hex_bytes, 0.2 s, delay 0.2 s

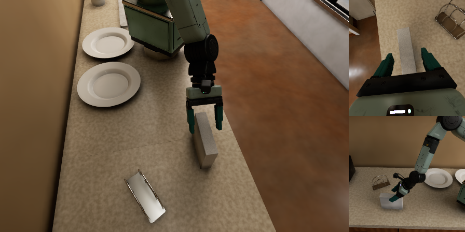R 101 485 288, 10 74 -67, -99 0 -15, 74. Camera 615, 1 83 56, 100 -1 0

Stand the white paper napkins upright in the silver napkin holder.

8027FC83D8008008004A6
